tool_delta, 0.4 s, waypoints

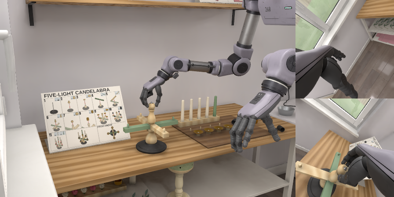R 20 390 1351, -1 100 -3, -96 -2 -27, 31, tips 15 23 124, 22 69 126, 5 69 125, -12 43 56, -28 40 51. L 295 315 731, 17 97 -14, 98 -16 13, 96, tips 15 12 123, 26 -105 124, 5 -106 125, -16 -106 122, -40 -102 103. Base. Camera 618, 0 26 97, 100 0 0

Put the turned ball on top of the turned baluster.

R500499502501500500511t500495500i500505500m500506500r500497507l501497506 L500500500 B500500500
